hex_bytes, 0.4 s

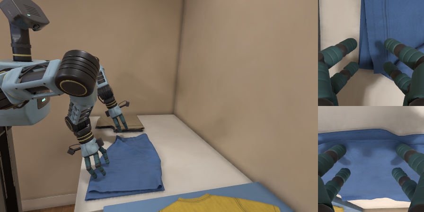R -207 467 698, 40 92 2, -7 1 100, 62, tips 19 -39 131, 19 40 131, -19 38 131, -19 -38 131. L -178 408 1017, 41 91 11, 28 0 -96, 34, tips 19 24 131, 19 -25 131, -19 -26 131, -19 26 131. Base. Camera 492, 2 26 97, 100 -7 0

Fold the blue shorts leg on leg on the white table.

8257EF7FE7F882B7E67788098117FE8008008008008008008008008007A585F872800800800D108007B28008008458008008478008007A9800800800800
